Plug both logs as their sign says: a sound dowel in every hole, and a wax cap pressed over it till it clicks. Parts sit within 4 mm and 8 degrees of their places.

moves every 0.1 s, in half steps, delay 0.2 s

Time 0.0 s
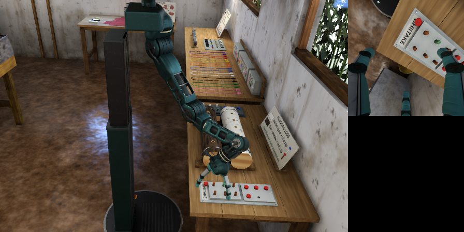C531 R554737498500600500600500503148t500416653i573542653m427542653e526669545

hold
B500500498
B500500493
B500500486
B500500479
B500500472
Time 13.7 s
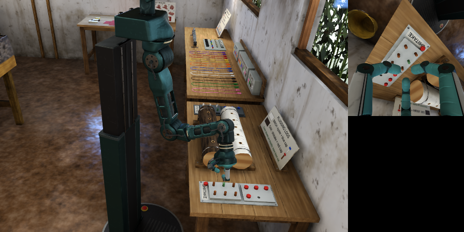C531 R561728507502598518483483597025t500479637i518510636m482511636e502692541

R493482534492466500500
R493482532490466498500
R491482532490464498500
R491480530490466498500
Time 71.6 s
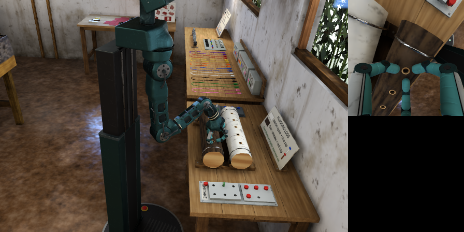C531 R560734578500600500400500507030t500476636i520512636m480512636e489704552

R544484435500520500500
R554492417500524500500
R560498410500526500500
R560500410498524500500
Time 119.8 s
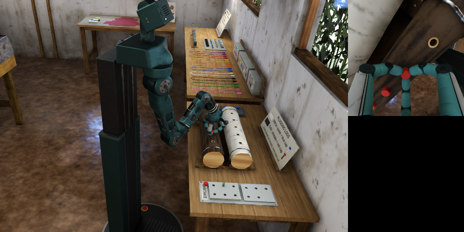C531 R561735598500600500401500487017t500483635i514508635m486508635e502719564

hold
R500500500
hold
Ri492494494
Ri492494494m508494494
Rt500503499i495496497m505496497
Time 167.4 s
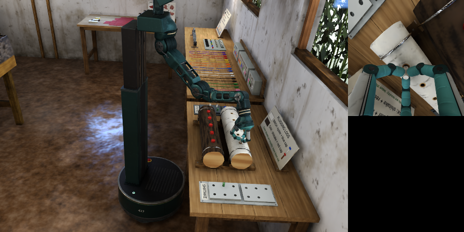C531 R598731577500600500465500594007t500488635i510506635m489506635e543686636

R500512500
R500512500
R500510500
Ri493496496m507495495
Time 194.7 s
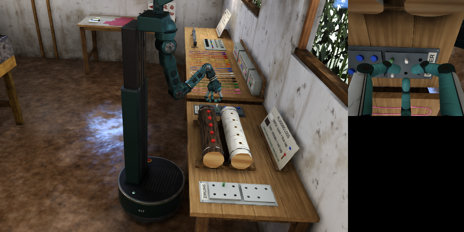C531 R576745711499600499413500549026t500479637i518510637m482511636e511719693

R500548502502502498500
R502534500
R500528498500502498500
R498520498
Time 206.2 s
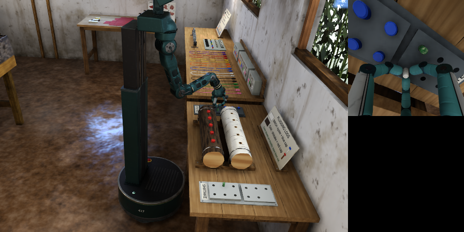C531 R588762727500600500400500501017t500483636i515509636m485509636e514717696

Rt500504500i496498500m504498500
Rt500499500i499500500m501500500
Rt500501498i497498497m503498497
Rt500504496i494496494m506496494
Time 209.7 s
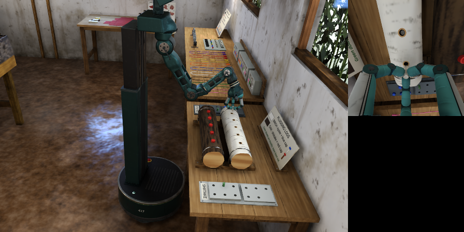C531 R600727657500600500421500561007t500488635i510506635m490506635e535709676

R498512502
R498512502
R500512500
R500512500
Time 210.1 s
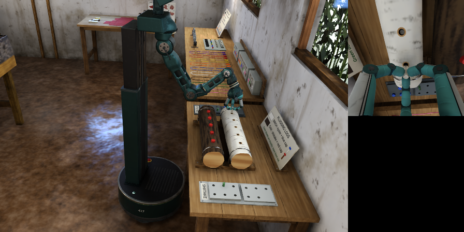C531 R600729657500600500421500561007t500488635i510506635m490506635e534710676

R500512500
R500510500
R500510500
R500512500
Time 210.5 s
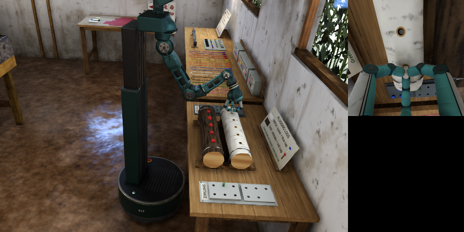C531 R600731657500600500421500561007t500488635i510506635m490506635e532711676

R500512500
R500512500
R500512500
R500508500
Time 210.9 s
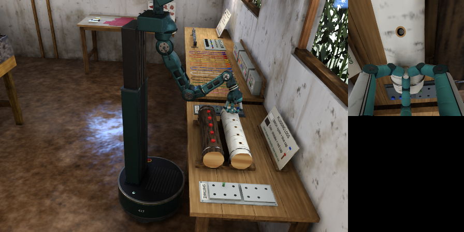C531 R600734657500600500421500561007t500488635i510506635m490506635e531711676

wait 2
Ri494496496m506496496
Rt500502499i497498498m503498498
Rt500499500i500500501m500500501
Ri501501500m499501500
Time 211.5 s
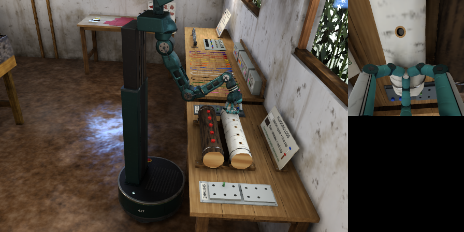C531 R600735657500600500421500561007t500488635i510506635m490506635e530712676

Rt500498500i502501500m498501500
Rt500498499i502501499m498501499
Rt500496499i503502499m497502499
Rt500491500i508504500m492504500
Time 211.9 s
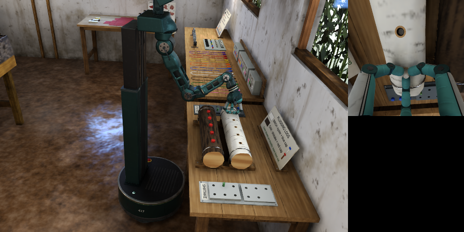C531 R600735657500600500421500561011t500486636i512507636m488507636e530712676

Rt500492501i507504501m493504501
hold
Rt500498501
hold
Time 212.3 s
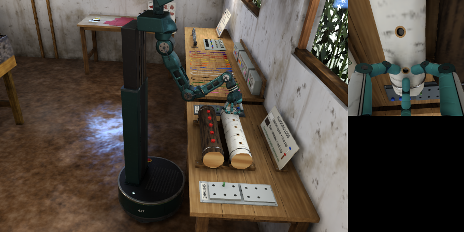C531 R600735657500600500421500561027t500477636i519511636m481511636e530712676

Ri501501500
R500488502500502500500
R500474504
R503470522
R505476548500496500500
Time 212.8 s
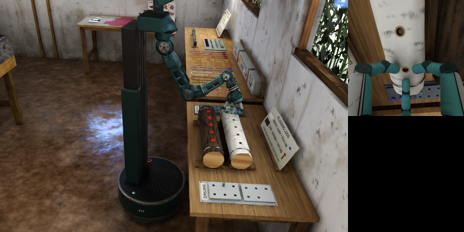C531 R600733658500600500422500562030t500476636i520512636m480511636e531711677

R506484578500492500500
R507492598500490500500
R509498606500488500500
R509500608500488500500
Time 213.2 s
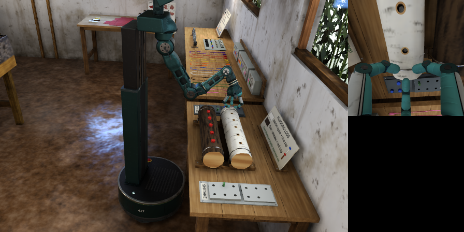C531 R601729670500600500419500559030t500476636i521512636m480511636e533710680

R509502608500490500500
R507504606502490500500
R507512604502490500500
R507522604500490500500
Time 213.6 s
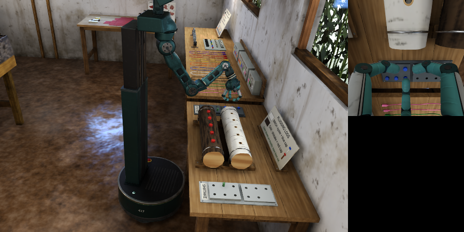C531 R602729693500600499415501552030t500476636i521512636m480511636e534709690

R507536598500492500500
R508552590502494500500
R508570574502496500500
R505586558
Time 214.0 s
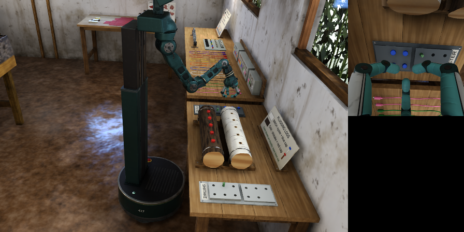C531 R604735715500600499411500547030t500476636i521512636m480511636e534708700

R503590538
R501586520500502498500
R500568508500504498500
R498548502
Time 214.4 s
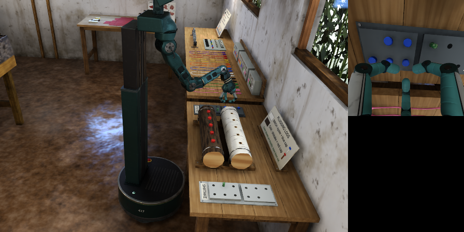C531 R605753726499600500411500545030t500476636i521512636m480511636e532708704

R500534500502504500500
R500530500
R500518500
R500508500
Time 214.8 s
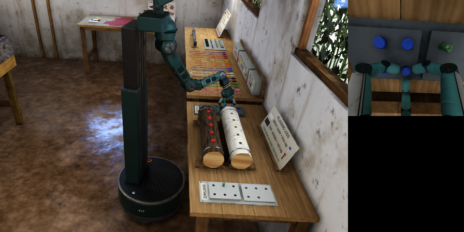C531 R604763727499600500412500548030t500476636i521512636m480511636e531708704

hold
hold
Ri500500501
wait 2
Rt500504500i497498500m503498500
Rt500505500i496498500m504498500
Ri496497500m504498500
Rt500504500i496498500m504498500
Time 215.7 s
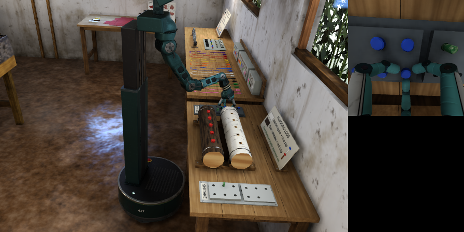C531 R604765727500600500412500548029t500477636i520512637m481511636e531708704

Rt500503500i496498500m504498500
Rt500503500i496498500m504498500
Rt500500499i498499498m502499498
Rt500503497i494497495m506497495
Rt500506495i491495493m510494493
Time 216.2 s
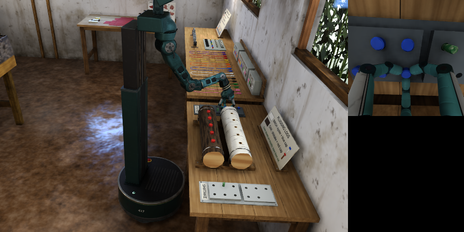C531 R604765727500600500412500548019t500482637i516509637m485509637e531708704

Ri491495494
R500492500
R500474500m509495494
R500450498500498498500
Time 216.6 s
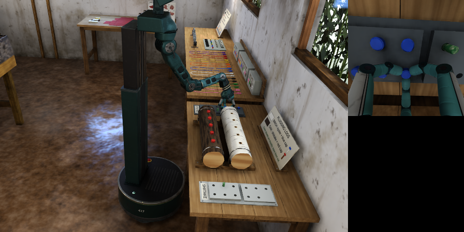C531 R604765727500600500412500548017t500483635i515509635m486508635e531709704

R500422494
R498404484
R499398468500502502500
R497406450500506502500
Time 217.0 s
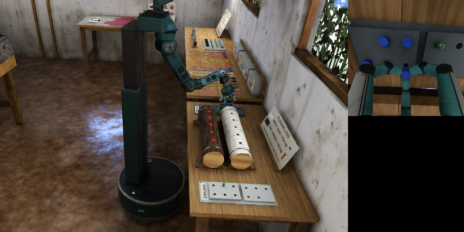C531 R604755726501600500412501547017t500483635i515509635m486508635e531709704

R498418432500510502500
R496434416498512500500
R495452402498514500500
R493470394500516502500
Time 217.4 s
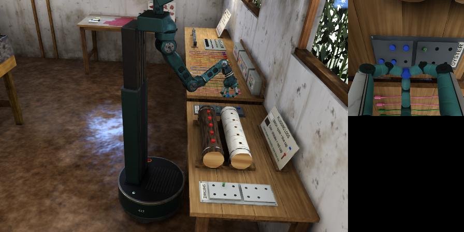C531 R604735716500600501414500551017t500483635i515509635m486508635e535707702

R493484392500518502500
R495494390498520502500
R495498390498520500500
R493500390500520500500
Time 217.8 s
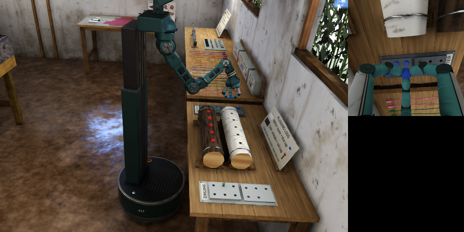C531 R603727694500600501420500561017t500483635i515509635m486508635e536708693

R493500390500520500500
R495500390498518500500
R495500390498518500500
R493500390498520500500
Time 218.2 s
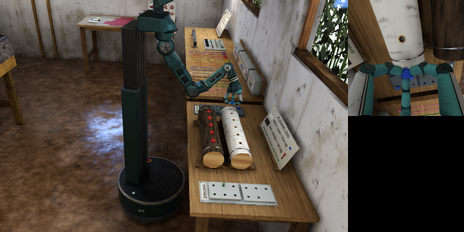C531 R602727670500600501431500572017t500483635i515509635m486508635e536708683

R493500390498518500500
R493500390500518500500
R495498390500518500500
R495498390498516500500
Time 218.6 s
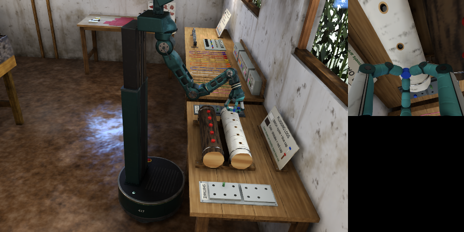C531 R601727647500600500441500581017t500483635i515509635m486508635e537707672

R493500390498514500500
R493500390498514498500
R493500390498514498500
R493500390500512500500
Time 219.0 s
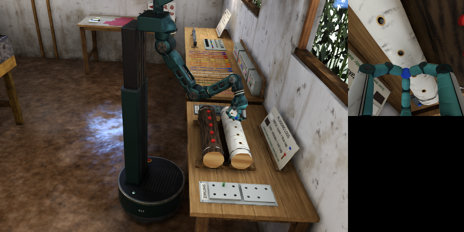C531 R600727623500600500451500587017t500483635i515509635m486508635e540703661

R493498390500510500500
R495500392498510500500
R495502396498510500500
R494506408498508498500
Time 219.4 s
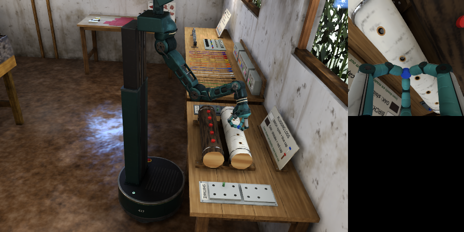C531 R599727599500600501459499591017t500483635i515509635m486508635e542696648

R496512434498504498500
R497516460
R500510484
Rt500505498i492494495m509494493
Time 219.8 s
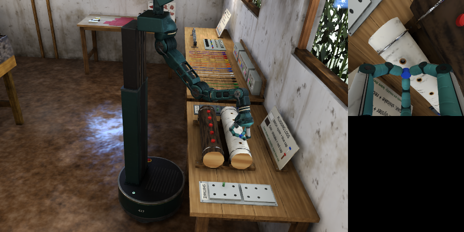C531 R598729579500600501465499594017t500483635i515509635m486508635e543686637

hold
R500500502
hold
hold
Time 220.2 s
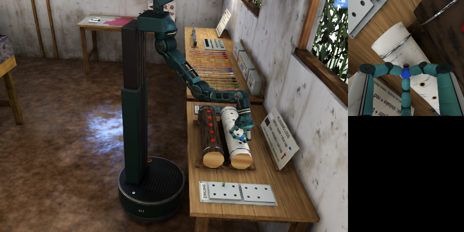C531 R598730577500600500465500594017t500483635i515509635m486508635e543686636

hold
R500506502
R500512502t500505497i492494494m509494493
R500518502i492494494m509494493
R502520500i492494494m509494493
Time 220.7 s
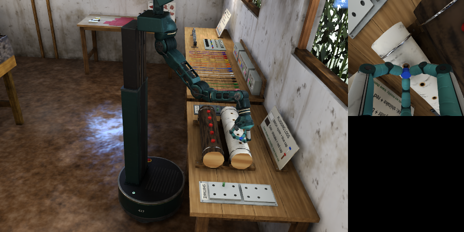C531 R598730577500600500465500594017t500483635i515508635m486508635e543686636

R502518500i492494494m509494493
R500514500i492494494m509494493
R500510500i492494494m509494493
R500506500i492494495m509493493
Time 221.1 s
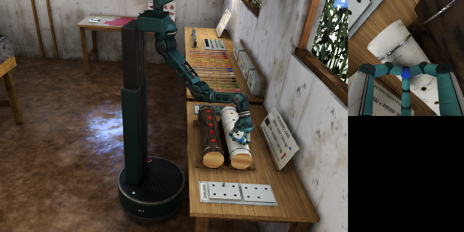C531 R598734577500600500465500594017t500483635i515508635m486508635e542686637

R500504500i492494495m509493493
Ri492494494m509493493
Ri492494494m509493493
Ri492494495m508493493
Rt500504498i494495496m507495495
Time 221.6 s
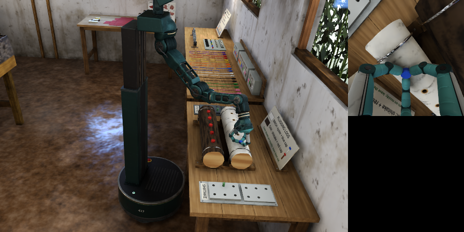C531 R598736577501600500465500594017t500483635i515508635m486508635e542687637

Rt500501500i498498499m502498499
Rt500499500i501500500m499500500
Rt500499500
Rt500498500i502501500m499501500
Rt500497500i502501500m498501500
Rt500497500i503502500m497502500
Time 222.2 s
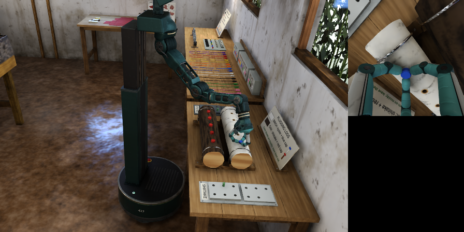C531 R598736577500600500465500594020t500481636i516509635m485509635e542687637

Rt500497500
Ri503502500
Rt500498500i501501500m498501500
R500498500
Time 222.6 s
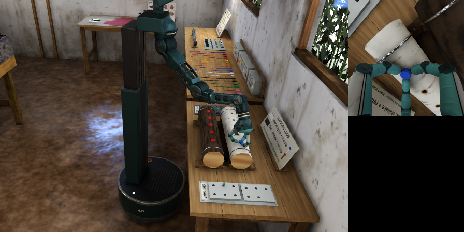C531 R598736577500600500465500594026t500478635i519511635m482510635e542687637

R500488500i499499500
R500478498t500500501m499500501
R496474494i500500501
R490478490
R484488484
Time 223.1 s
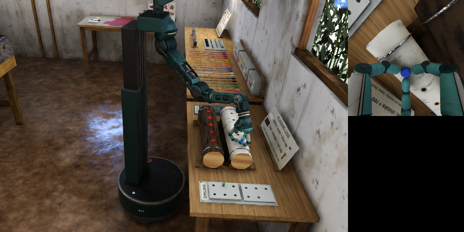C531 R598734577500600500465500594028t500477635i519511635m481511635e542687637

R483500480
R486512486
R494520494
R498534500
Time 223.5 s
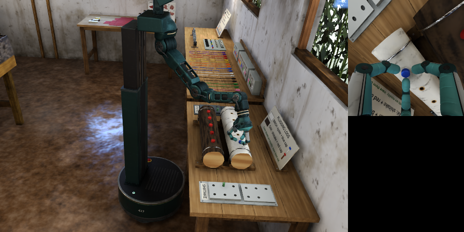C531 R595731574500600500465500594028t500477636i519511636m481511636e541686635

R500542500
R498542502m497502504
Rm495503508
Rm494504510
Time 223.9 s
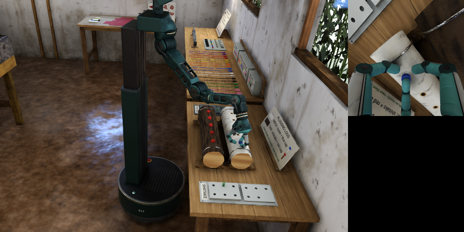C531 R595734573502600499464501593026t500477636i519511636m484509630e541686635

Rm492504512
R494528498t500499500i502501500m490506513
R494512498502502506500m489507514
R496496500m488507514
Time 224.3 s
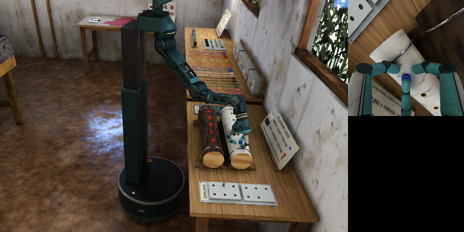C531 R595735573502600500464501593025t500477636i519511636m484509629e541686635

R500484510500502504500m488507512
R503476528m489507509
R506478560500496502500
R508484584500492502500m500500499
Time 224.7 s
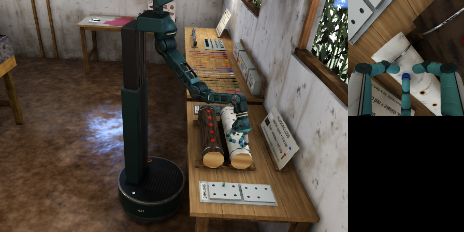C531 R594732573501600500466500594032t500476636i521512636m478512640e541686634

R509494598500492500500m506496493
R509498602500492500500m508496492
R507500604500490502500
R507500606500488502500
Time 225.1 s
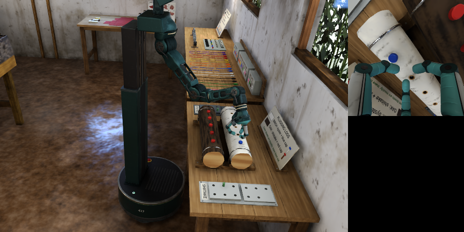C531 R596729589501600500462500592036t500476636i521512636m474515642e540694644

R509500606502488500500
R509500606502488500500
R509502606502486500500
R509502606502484502500
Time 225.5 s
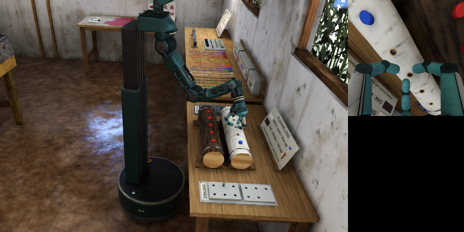C531 R597728612500600499454501589032t500476636i521512636m479512636e538702656

R509500606502484502500
R509500606500484500500
R509500604500484500500
R509500604502482500500
